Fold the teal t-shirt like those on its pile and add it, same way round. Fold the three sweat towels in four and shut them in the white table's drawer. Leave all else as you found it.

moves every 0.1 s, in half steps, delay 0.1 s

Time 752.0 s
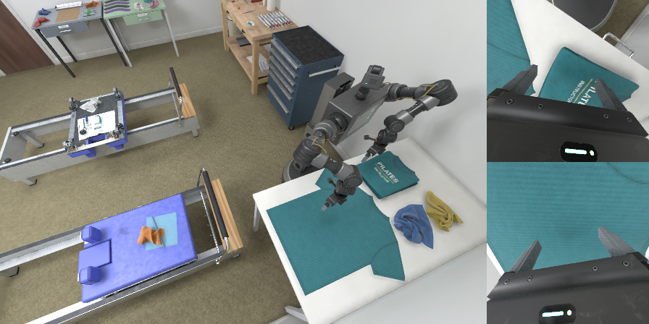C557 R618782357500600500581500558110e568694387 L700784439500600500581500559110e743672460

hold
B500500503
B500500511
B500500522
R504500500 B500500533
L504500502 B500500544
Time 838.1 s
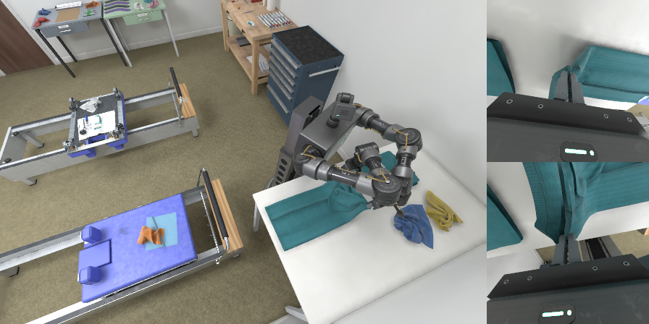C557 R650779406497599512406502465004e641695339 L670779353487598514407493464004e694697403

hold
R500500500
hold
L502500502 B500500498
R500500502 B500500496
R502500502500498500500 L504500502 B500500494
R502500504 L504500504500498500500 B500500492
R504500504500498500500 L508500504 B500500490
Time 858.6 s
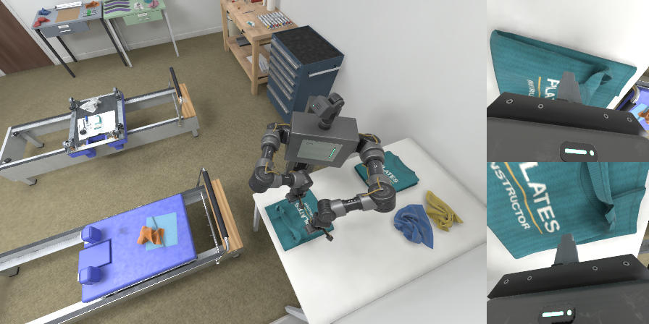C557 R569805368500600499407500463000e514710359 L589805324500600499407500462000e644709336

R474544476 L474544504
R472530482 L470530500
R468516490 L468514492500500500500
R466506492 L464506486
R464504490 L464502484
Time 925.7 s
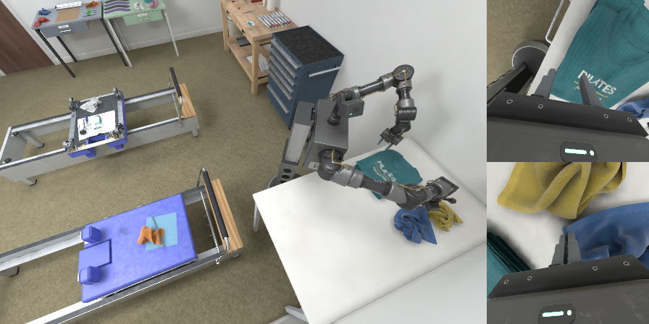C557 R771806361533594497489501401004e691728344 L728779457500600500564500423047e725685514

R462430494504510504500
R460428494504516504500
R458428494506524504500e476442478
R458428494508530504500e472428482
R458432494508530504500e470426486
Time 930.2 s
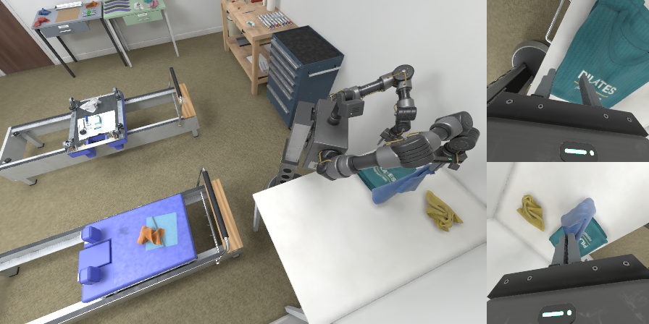C557 R719712372517598495403517517004e646651356 L728779457500600500564500423047e725685514

hold
hold
hold
hold
hold
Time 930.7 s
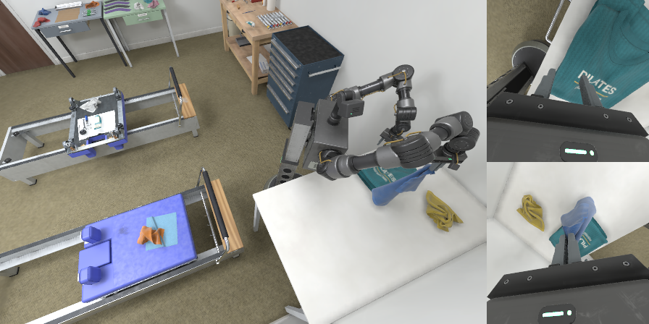C557 R719712372517598495403517517004e646651356 L728779457500600500564500423047e725685514

hold
hold
hold
hold
hold
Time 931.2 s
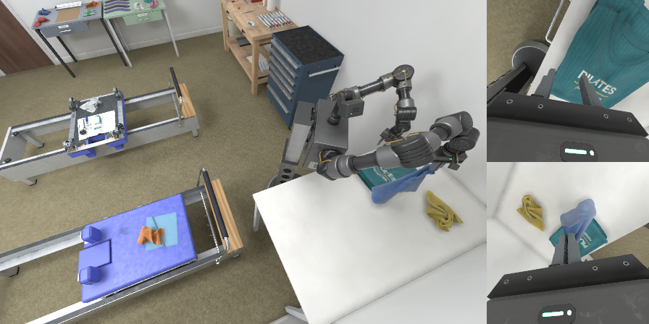C557 R719712372517598495403517517004e646651356 L728779457500600500564500423047e725685514

hold
hold
hold
hold
hold
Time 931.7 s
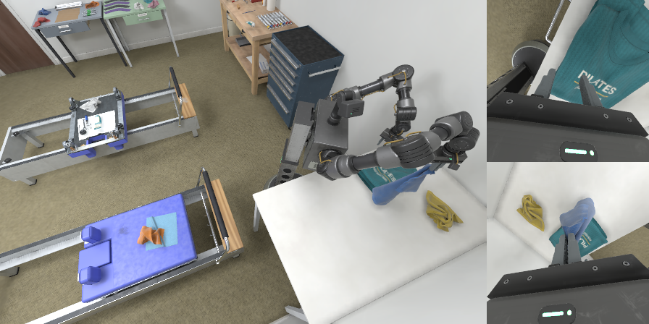C557 R719712372517598495403517517004e646651356 L728779457500600500564500423047e725685514

B500500498
B499500491
B498500479
R498500498502502500500 B496500467
R496500496 L498498496 B495500458
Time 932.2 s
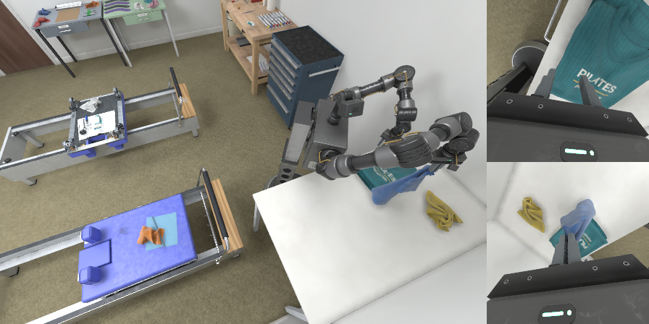C557 R717712370517598495403517519004e643651355 L728779454500600500562500422047e726685511

B494500449
R496498498 B493500441
L498500500 B492500432
R496498500 L498500500 B491501426
B491501423
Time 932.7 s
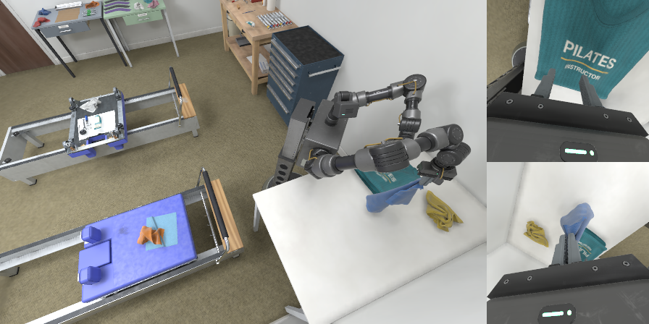C557 R695712351515599492409517538004e620651350 L722779432500600500546500411047e732685488

B490501420
B490501419
L500500500 B490501417
B491501418
B491501422
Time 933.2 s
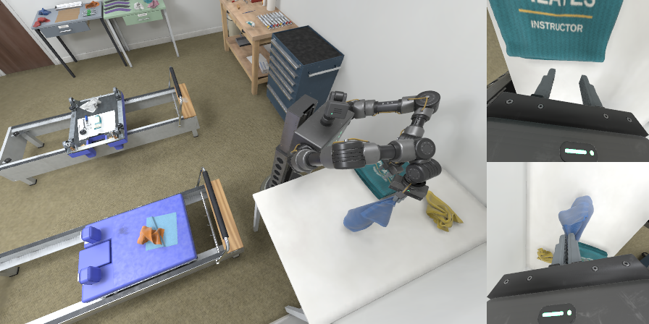C557 R656712333512599488424517563004e585651353 L706779402500600500518500402047e732685452

B491501426
B492501432
B493501438
B494500446
R502500500 L502500502 B495500456
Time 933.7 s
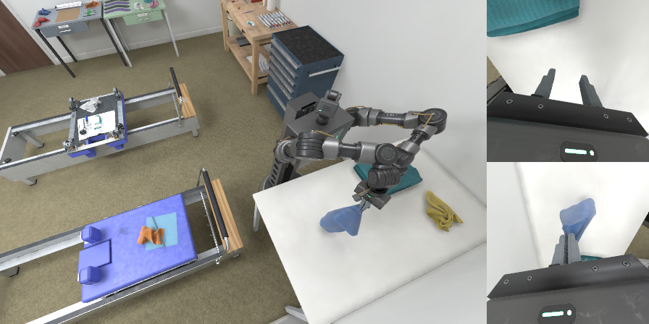C557 R619712326509598485443517580004e555651364 L685779379500600500492500400047e723685422

B496500466
R504500500 B497500476
B498500487
R504500500 L504500502
hold
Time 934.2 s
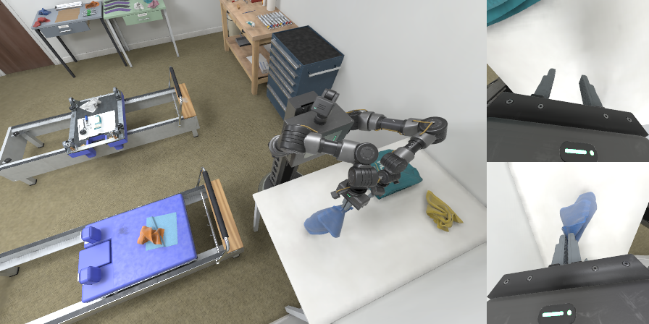C557 R603712326507598484453517586004e544651371 L674779372500600500481500402047e717685410

hold
hold
R498498502500500500500
hold
hold
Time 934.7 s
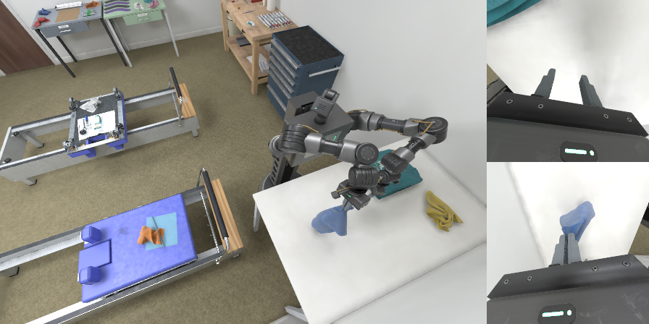C557 R603712326507599484452517586004e544651371 L675779372500600500481500402047e717685410

hold
hold
hold
hold
hold
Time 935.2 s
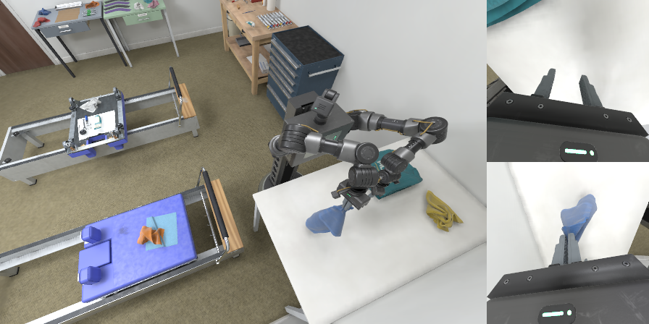C557 R603712326507599484452517586004e544651371 L675779372500600500481500402047e717685410

hold
hold
hold
hold
hold
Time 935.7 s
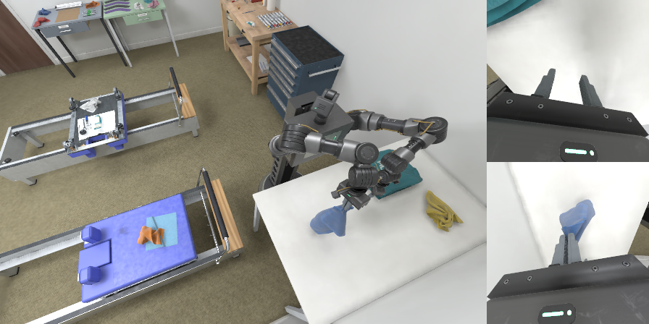C557 R603712326507599484452517586004e544651371 L675779372500600500481500402047e717685410

hold
hold
hold
hold
hold
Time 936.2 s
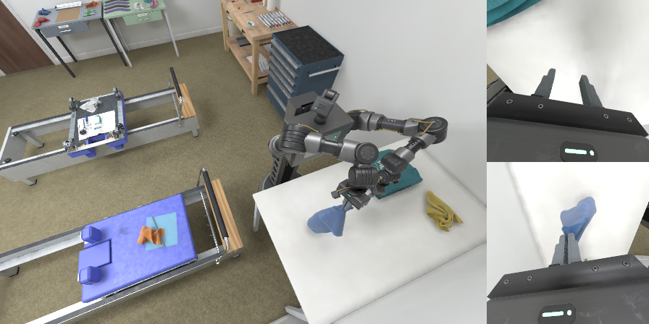C557 R603712326507599484452517586004e544651371 L675779372500600500481500402047e717685410

hold
hold
hold
hold
hold
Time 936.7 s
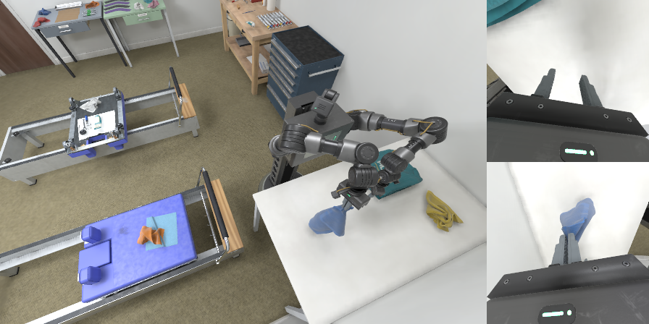C557 R603712326507599484452517586004e544651371 L675779372500600500481500402047e717685410

hold
hold
hold
hold
hold
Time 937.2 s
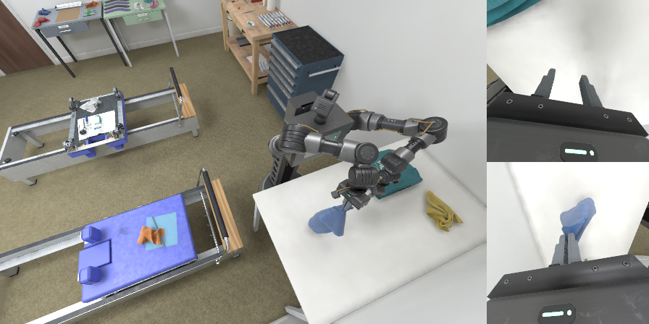C557 R603712326507599484452517586004e544651371 L675779372500600500481500402047e717685410

hold
hold
hold
hold
hold
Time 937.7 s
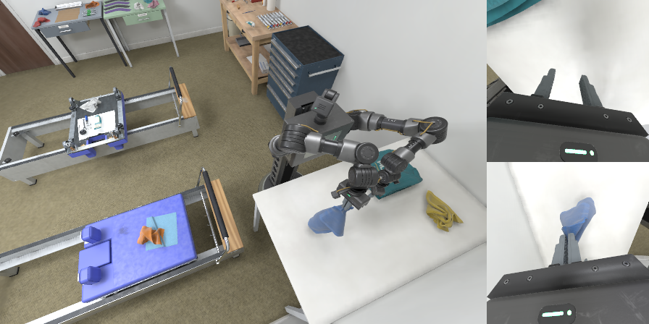C557 R603712326507599484452517586004e544651371 L675779372500600500481500402047e717685410

hold
hold
hold
hold
hold
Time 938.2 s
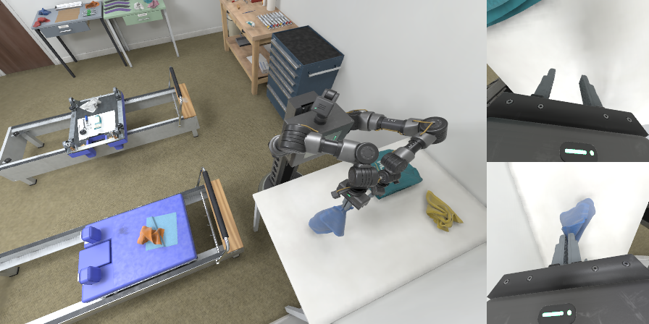C557 R603712326507599484452517586004e544651371 L675779372500600500481500402047e717685410

hold
hold
R500498500500506500500 L496496498496506502500
R500496500500510498500 L490494494492514502500
R498494500500516498500 L484490490490522504500
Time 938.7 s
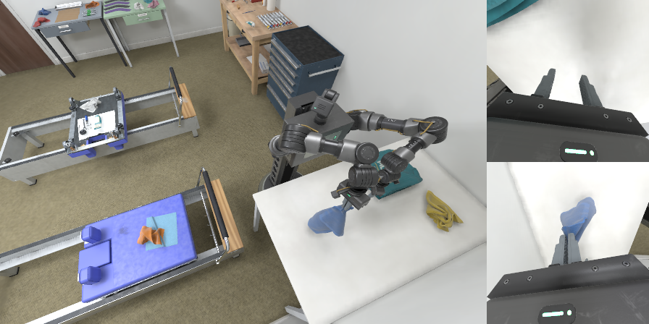C557 R603712326507598484454517587004e544651372 L674779372499600498478498402047e718685410

R496494500500522496500 L480488488486526506500
R498494498500524496500e500496508 L478486486484528506500
R500494498500524496500 L478486486484530506497
R500494498498522496500e502492512 L476488486484532506500
R498494498498522496500 L476488488484530506500
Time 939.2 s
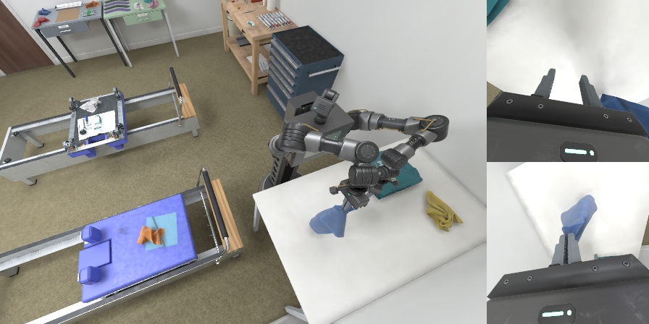C557 R603710325507598483472519594004e544650372 L669776368493599486455485412047e719684412

R498494498500524496500 L476488488484530506500
R498494498500524496500 L476486488484530506500
R498496498500524498500 L476488488484530506500
R498496498498522498500 L476488488484530506500
R498496498498522496500e502496508 L476488490484530508497e514506510
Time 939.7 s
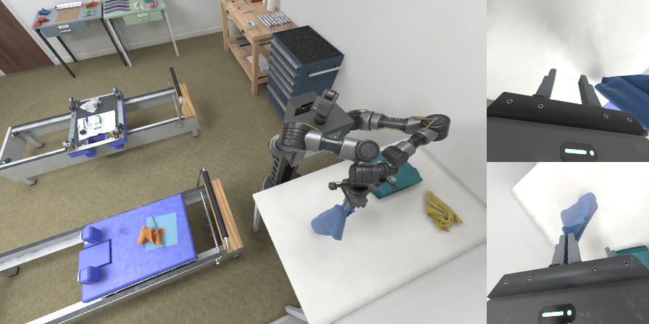C557 R602709325506598481492520598004e545650373 L662773365483596476434471430044e722685414

R498496498500524496500 L476488490484530508500
R498496498500524496500e504494510 L474488490484530506500
R498498498500524496500 L474488490484530506500
R496498496500524496500 L476488490484530506500
R498498496500522496500 L476490490484530506500
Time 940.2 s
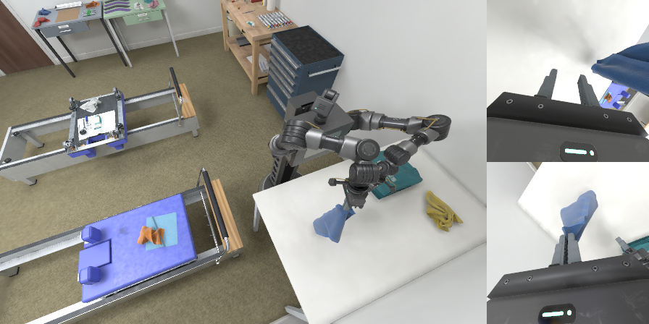C557 R602708324505598479513520597004e545649375 L656770362470590469421458456041e726688416

R498498496498522498500 L476490490482528504500
R498500498498520498500 L476490490478526500500
R498500498500520496500 L476490492476524496500
R496500498500518496500 L478490492474520494497
R496500496500518496500e502498504 L478488490472520494500
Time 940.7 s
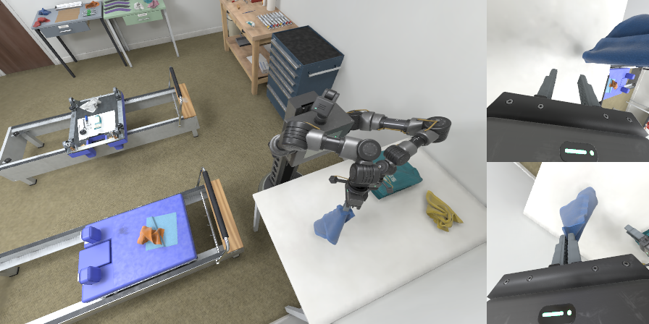C557 R601708323504597478531520593004e546649374 L650767360462584461413453484041e728691416

R498500498500518498500 L478490492472520494500
R498498498500518498500e504494508 L480490494474520496500
R498498498500518496500 L480490494472520496500
R498500496500518496500 L478490492472520494500e502506496
R496502496500518496500 L476490494472520494500
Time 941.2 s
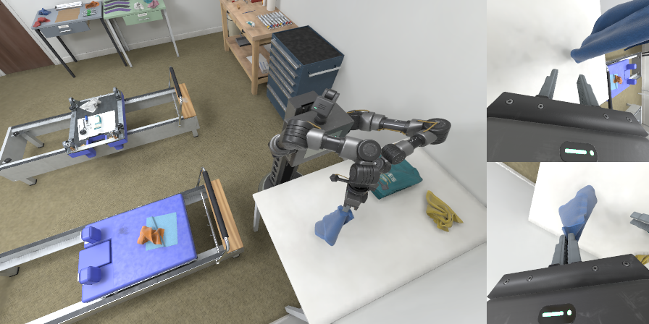C557 R601708323503597477546519587004e546649375 L645764357458574448410457512038e729693415

R498502496498518498500 L476488494472520494500
R498500496498518498500 L478490494474520494500
R500500496500518498500 L478490494472520494500
R498500496500518496500e502500502 L476490494472520494500
R498502496500518496500 L474492494472520494500
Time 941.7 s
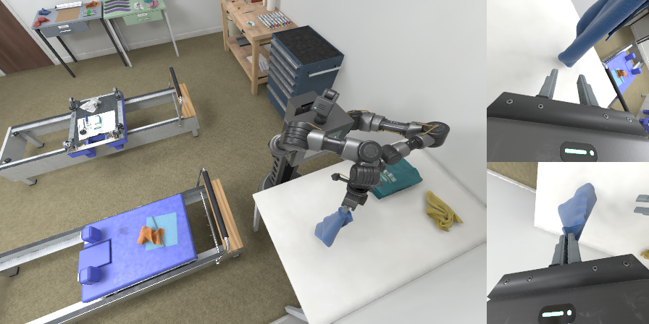C557 R600708321501597476559518578004e547649374 L638762356452563439413469537038e729697414

R496502496500518496500 L472492494472520494497
R498502496500518498500e504498502 L472492494472520494500
R498504494500518498500 L472492492472520494500
R498510494500518496500 L470492492472518494500
R498518494500516496500 L470492490472516494500e498536486
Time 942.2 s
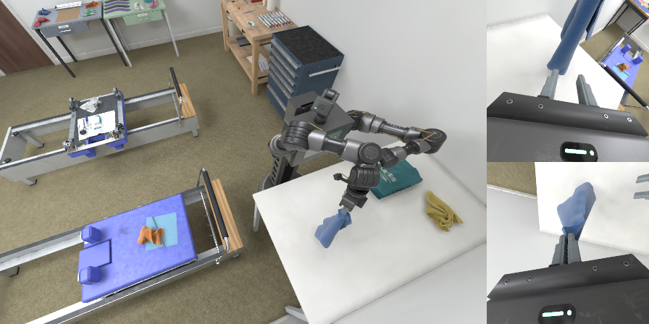C557 R599709320500597476571517568004e548649374 L631760354444551435420487558035e731706411

R496526494500514496500 L472494490476512494500e492530484
R498528496500510498500 L478496492482506496500
R500518498500506498500 L488498498490502498500
hold
hold
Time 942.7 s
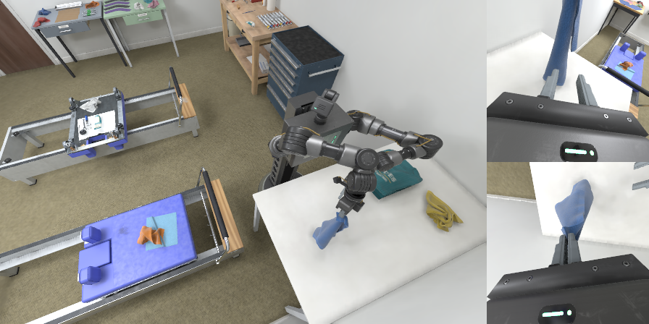C557 R599715319500597476578515561004e546652370 L626759352441542431424500565035e730713407

hold
hold
hold
R500500500
hold
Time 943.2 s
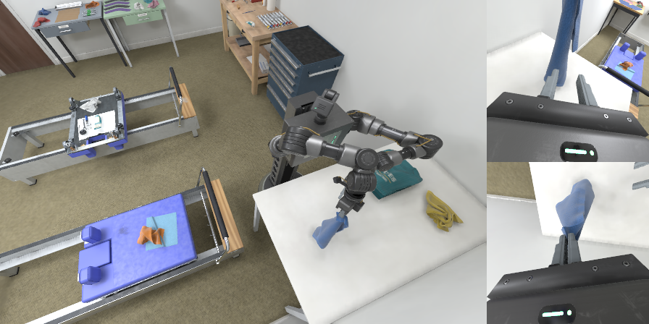C557 R599715319501597476578515561004e545652370 L626759352441542431424500565035e730713407

L500498500
hold
hold
hold
hold
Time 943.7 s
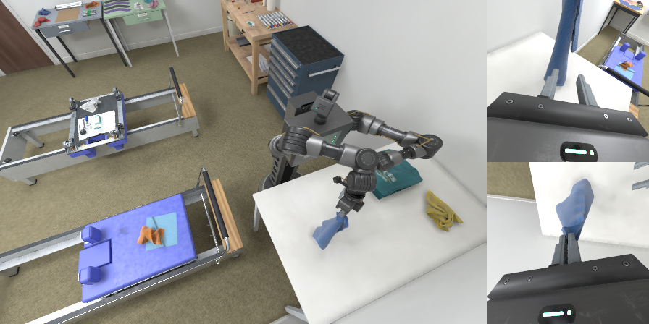C557 R599715319501597476578515561004e546652370 L626758352441542431424500565035e730713407

hold
hold
hold
hold
hold
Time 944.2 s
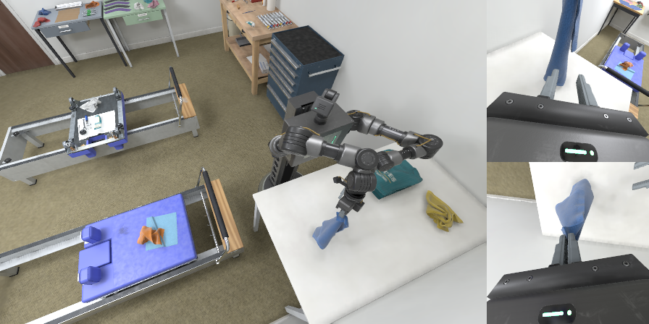C557 R599715319501597476578515561004e546652370 L626758352441542431424500565035e730713407

hold
hold
hold
hold
hold
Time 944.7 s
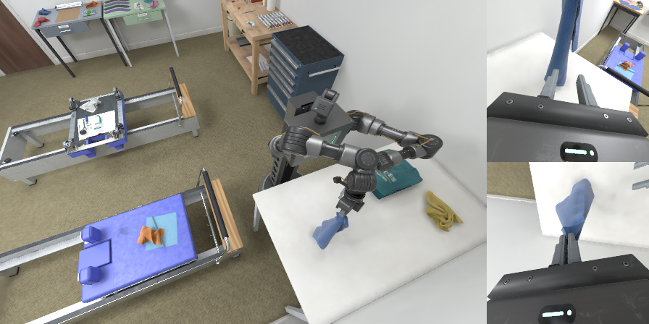C557 R599715319501597476578515561004e546652370 L626758352441542431424500565035e730713407

hold
hold
hold
L492500496
L484498490
L474496484500502500500
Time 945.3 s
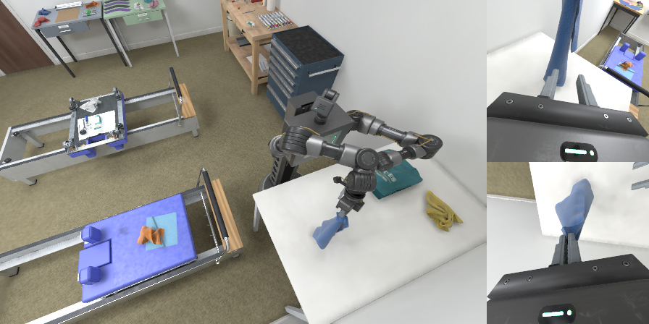C557 R599715319500597476578515561004e546652370 L625759351441542431424500565035e729713407

L468496478500502500497
L466496476
L466496476
L468496476
L470498474
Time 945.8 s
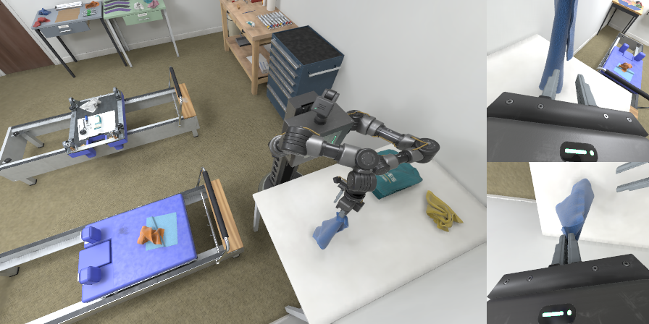C557 R599715319501597476578515561004e546652370 L617758345440542432425500566032e722712400

L470500472e468496478
L468502472e466496478
L470504474
L472508474
L476514472
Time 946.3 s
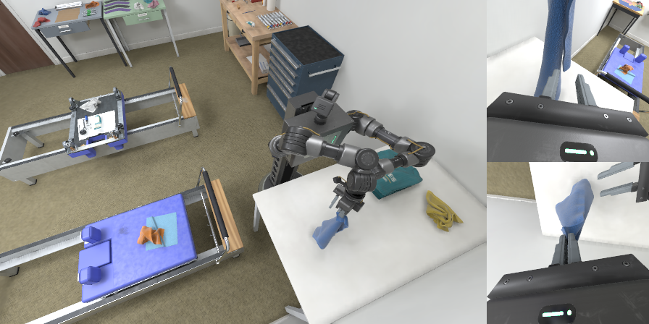C557 R599715319501597476578515561004e546652370 L609758338441543432425500566032e713712395

L478518472
L478520474
L474518474
L474516472
L476516474
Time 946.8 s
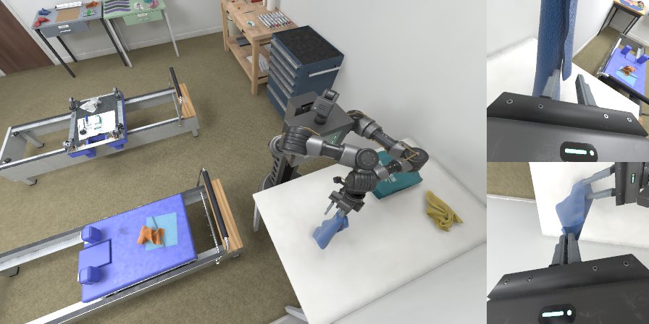C557 R599715319501597476578515561004e546652370 L603763331441542432425500566032e707717390

L482514478
L486510484
hold
hold
hold
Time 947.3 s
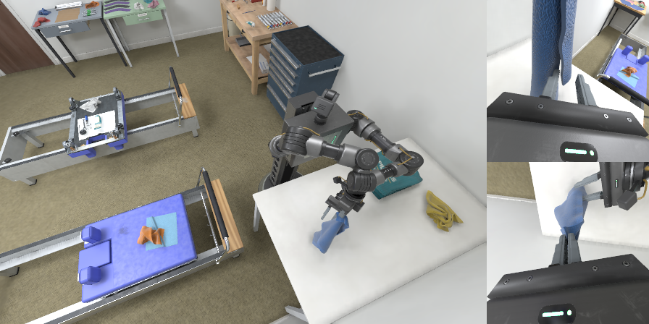C557 R599715319501597476578515561004e546652370 L599766326441542432425500566032e702721387

hold
hold
hold
hold
hold
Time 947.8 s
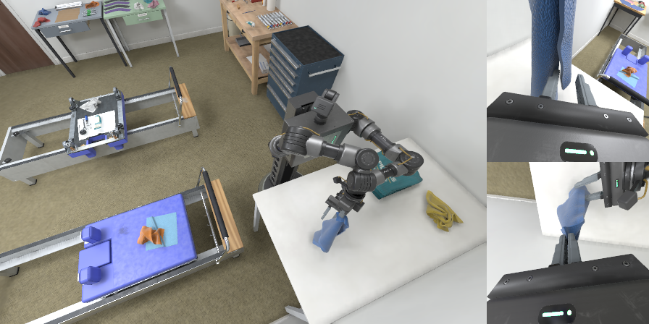C557 R599715319501597476578515561004e546652370 L599765326441542432424500566032e702721387

L500500498500500500482
L502500498500500500468
L502500498
hold
hold
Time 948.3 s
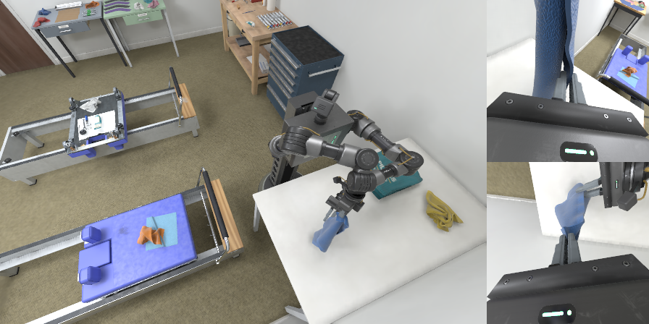C557 R599715319501597476578515561004e546652370 L599766326441542432425500566003e702721387

hold
hold
hold
hold
hold
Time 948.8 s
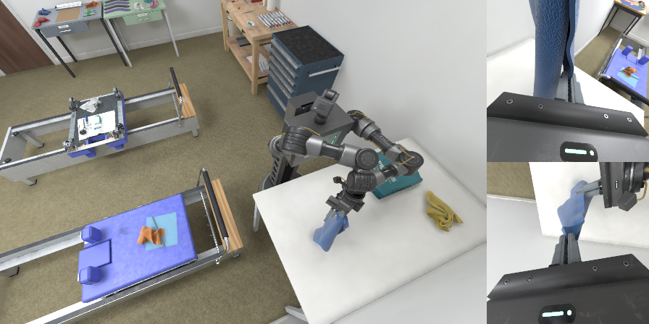C557 R599715319501597476578515561004e546652370 L599766326441542432424500566003e702721387

hold
hold
hold
hold
hold
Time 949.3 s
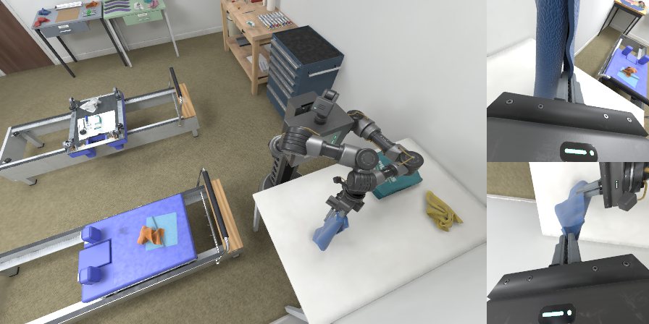C557 R599715319501597476578515561004e546652370 L599765326441542432424500566003e702721387

hold
hold
hold
hold
hold
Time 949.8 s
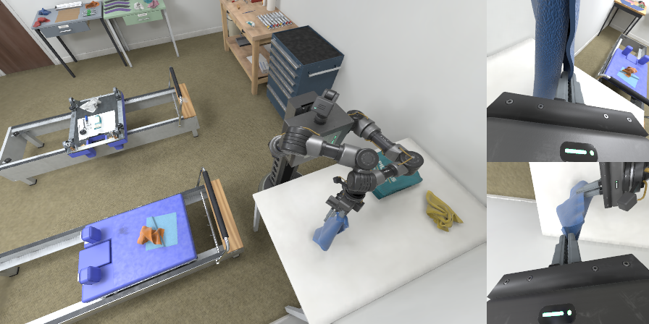C557 R599715319501597476578515561004e546652370 L599765326441542432424500566003e702721387

hold
hold
hold
hold
hold
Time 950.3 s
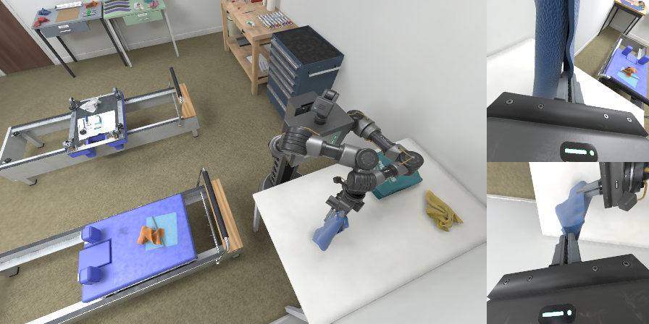C557 R599715319501597476578515561004e546652370 L599765326441542432424500566003e702721387

hold
R498498502 L512496504504502496500
R496498504500502498500 L526494510508504492500
R494496508500502496500 L540488516514506486500e518442518
R492496510500504496500 L548484522518510482500e518428524
R490496512500504496500 L550480524520510480500e516428526
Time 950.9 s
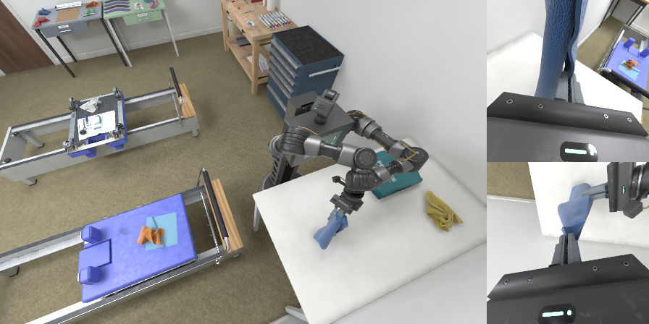C557 R598715320502597476578513561004e544652370 L605764328442551437427500568003e705715389

R490496512500504494500 L550480524520510478500
R492496512 L546476522520510478500
R492498512500504496500 L546474522520512478500
R492496514 L544470524518514478500
R492496514500504498500 L542468528516514478500
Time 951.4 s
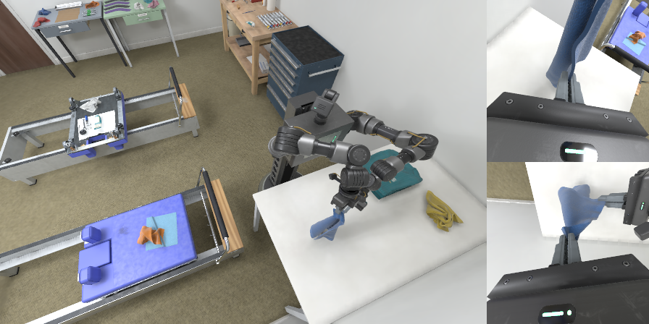C557 R596714322505597476580511558004e538652370 L618758334448571453434501575003e708698396

R494498516500506500500 L540466530516514480500
R492498516 L538462530518514478500
R492498516502504498500 L534462530518512478500
R492498516502504498500 L530460528516512478500
R490500518500504498500 L526458528514514478500
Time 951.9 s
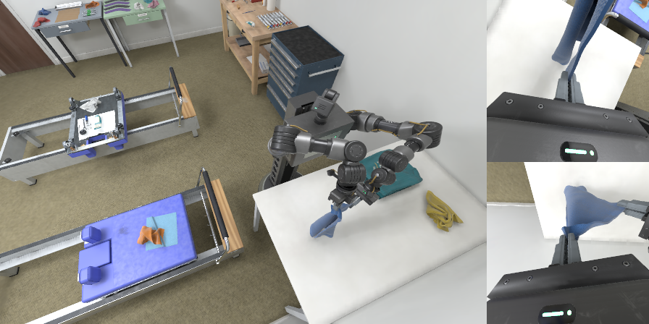C557 R594714326505597476582510556004e535651371 L628748342458586470443500582003e706684402

R490500518500504500500 L524456528514514476500
R490502520500504500500 L524454528514512476500
R492502520 L522454526514512476500
R490504522500504498500e484496510 L518454526514512476500
R490504522 L512450528512512474500
